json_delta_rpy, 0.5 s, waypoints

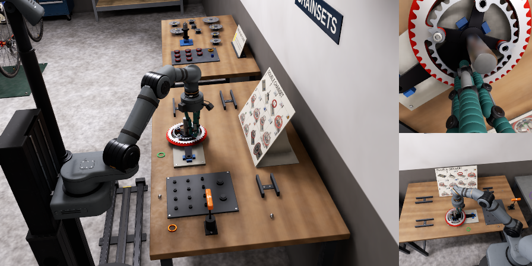R 493 376 61, 0 0 -100, -17 99 0, 19. Base. Camera 449 -1100 1070, 4 82 -57, 100 -8 -5

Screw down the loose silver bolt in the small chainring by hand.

{"arm": {"position": {"x": 0.0, "y": 0.0, "z": 0.3}, "rotation": {"roll": -0.1, "pitch": -0.1, "yaw": -10.1}, "grip": 0.08}, "base": {"forward": -0.1, "left": 0.4, "turn_left": 0.0}}
